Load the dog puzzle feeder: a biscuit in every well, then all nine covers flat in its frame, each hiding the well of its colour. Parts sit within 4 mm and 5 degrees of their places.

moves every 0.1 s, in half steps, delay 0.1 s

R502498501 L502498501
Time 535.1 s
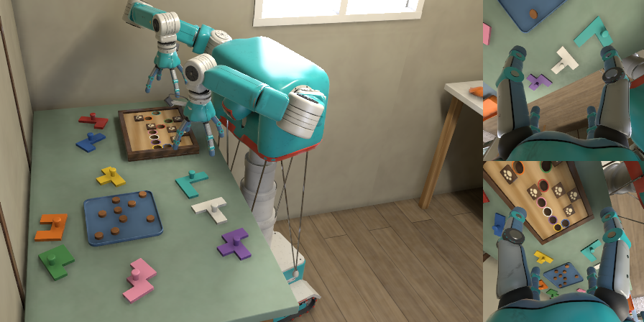C533 R448687643499600500552500415126t500427623i572500623m500572623r428500623e416647706 L481687555501600501448500585126t500573623i573500623m500427623r427500623e543645520

E510501
E535504
E568508
E595512
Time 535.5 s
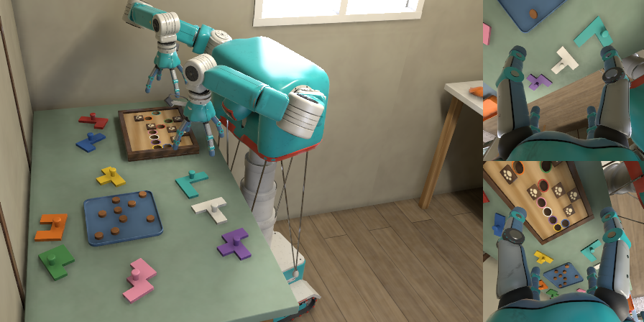C533 R448687643499600500552500415126t500427623i572500623m500572623r428500623e416647706 L481687555501600501448500586126t500573623i573500623m500427623r427500623e543645520

E606513
E596512
E567508
hold
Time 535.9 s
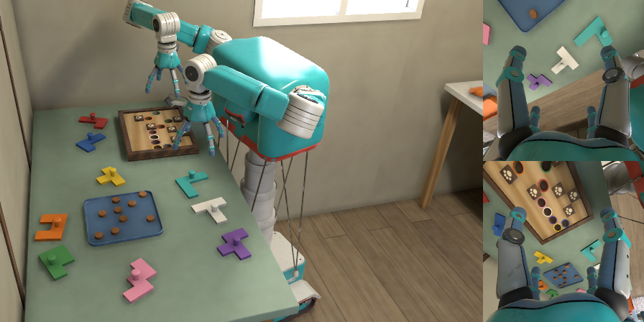C533 R448687643499600500552500415126t500427623i572500623m500572623r428500623e416647706 L481687555501600501448500586126t500573623i573500623m500427623r427500623e543645520

hold
hold
hold
hold
hold
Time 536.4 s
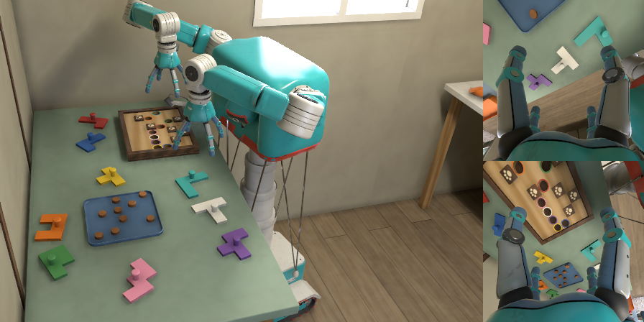C533 R448687643499600500552500415126t500427623i572500623m500572623r428500623e416647706 L481687555501600501448500585126t500573623i573500623m500427623r427500623e543645520

hold
E489501
E465504
E432507
E400510
E375512
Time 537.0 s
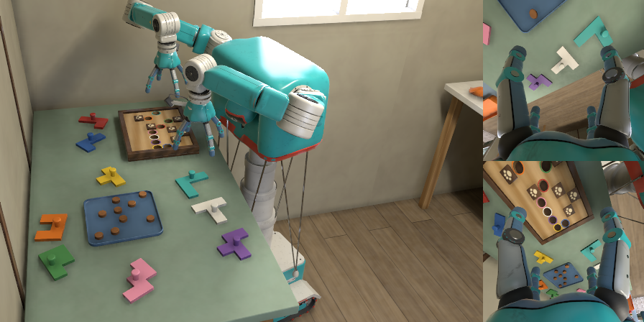C533 R448687643499600500552500415126t500427623i572500623m500572623r428500623e416647706 L481687555501600501448500585126t500573623i573500623m500427623r427500623e543645520

E363514
E364514
E380512
E409509
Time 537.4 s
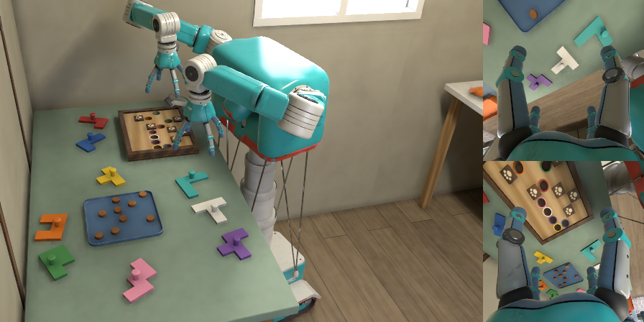C533 R448687643499600500552500415126t500427623i572500623m500572623r428500623e416647706 L481687555501600501448500585126t500573623i573500623m500427623r427500623e543645520

E445505
hold
hold
hold
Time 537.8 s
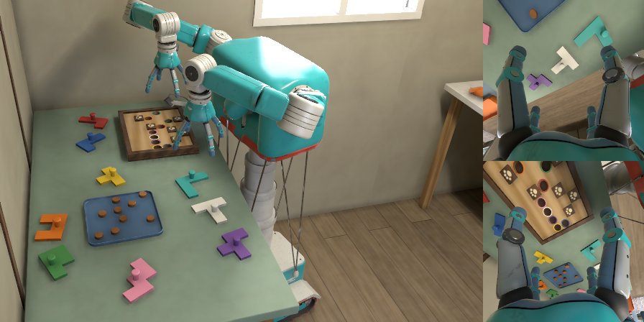C533 R448687643499600500552500415126t500427623i572500623m500572623r428500623e416647706 L481687555501600501448500585126t500573623i573500623m500427623r427500623e543645520

hold
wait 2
R502496502 L502496502
R502490502e498500498 L502490502e498502498
R502480502e496498494 L502478502e494500496
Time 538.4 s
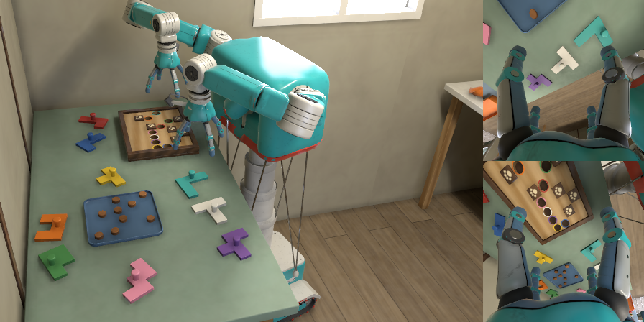C533 R448687643499600500552500415126t500427623i572500623m500572623r428500623e416647706 L481686555501600501448500586126t500573623i573500623m500427623r427500623e543645520

R502468500e496488494 L502468500e492492496
R502456500e498478494 L502458500e492482496
R502448502e498472494 L502448502e492474498
R502446502e500468496 L502446502e492470500
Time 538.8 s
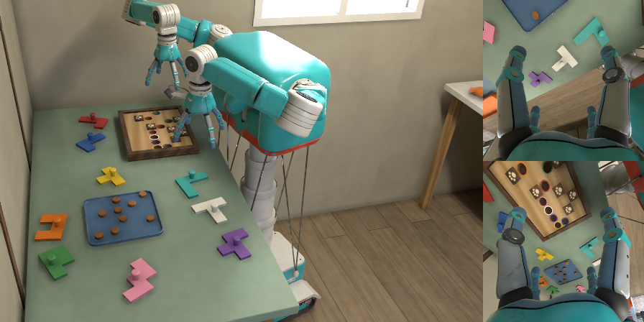C533 R449679643499600500552500415126t500427623i572500623m500572623r428500623e415644704 L481679555501600501448500585126t500573623i573500623m500427623r427500623e542643519

R502456500e500468496 L500454502e496472500
R502460500e500470498 L500460500e496472500
R500460500e500470498 L502462502e496472500
R500462502e498470498 L502462502e498472498
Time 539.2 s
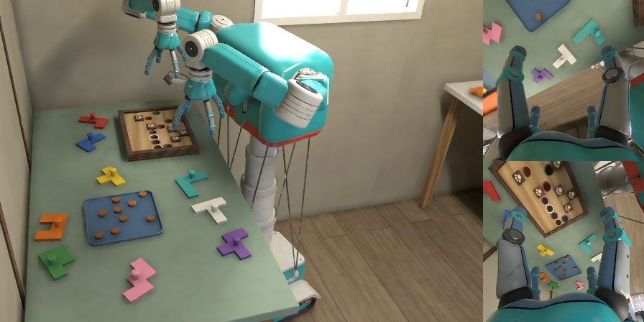C533 R449670643499600500552500415126t500427623i572500623m500572623r428500623e415637704 L481669555501600501448500585126t500573623i573500623m500427623r427500623e540636520

R502460502e498468498 L502458502e496470498
R502454502e500464498 L502454500e496466500
R502456500e500466498 L502456500e498468500
R502462500e500470498 L502462502e498470500
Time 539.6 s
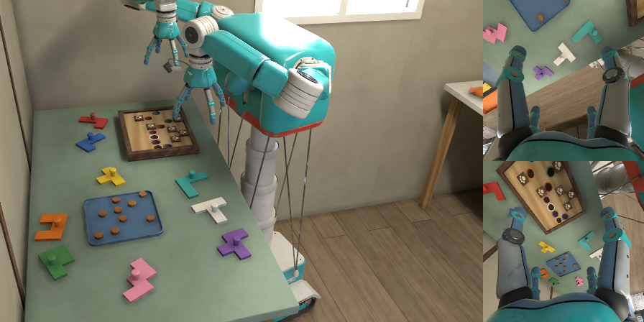C533 R448661643499600500552500415126t500427623i572500623m500572623r428500623e415630703 L481660555501600501448500585126t500573623i573500623m500427623r427500623e540629519

R502462500e498470498 L500462502e496472500
R502460502e498470498 L500462502e496470498
R502456502e498466498 L502454500e496468498
R502454502e498464498 L502452500e496468498
